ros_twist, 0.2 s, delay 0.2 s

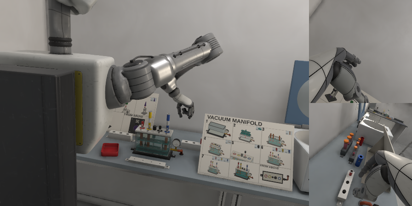R 643 -416 1008, 26 -5 -96, -22 -98 -1, 18, tips 15 27 134, 17 75 135, 7 48 78, -11 43 71. L 598 100 1222, 54 -83 -16, -81 -45 -38, 104, tips 9 10 133, 25 -112 135, 7 -113 135, -11 -113 131. Base. Camera -620 -364 1416, 96 10 -27, 12 -99 7

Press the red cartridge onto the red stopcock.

right_twist: {linear: {x: 0.015, y: -0.162, z: -0.146}, angular: {x: 0.00, y: 0.04, z: -0.35}}
right_gripper: {position: 0.018}
right_thumb: {thumb_x: 0.000, thumb_y: 0.000, thumb_z: 0.000}
right_index: {index_x: 0.000, index_y: 0.000, index_z: 0.000}
right_middle: {middle_x: 0.000, middle_y: -0.001, middle_z: 0.006}
right_ring: {ring_x: 0.000, ring_y: 0.000, ring_z: 0.000}
left_twist: {linear: {x: 0.000, y: 0.000, z: 0.000}, angular: {x: 0.00, y: 0.00, z: 0.00}}
left_gripper: {position: 0.104}
left_thumb: {thumb_x: 0.000, thumb_y: 0.000, thumb_z: 0.000}
left_index: {index_x: 0.000, index_y: 0.000, index_z: 0.000}
left_middle: {middle_x: 0.000, middle_y: 0.000, middle_z: 0.000}
left_ring: {ring_x: 0.000, ring_y: 0.000, ring_z: 0.000}
cmd_vel: {linear: {x: 0.000, y: 0.000}, angular: {z: 0.00}}
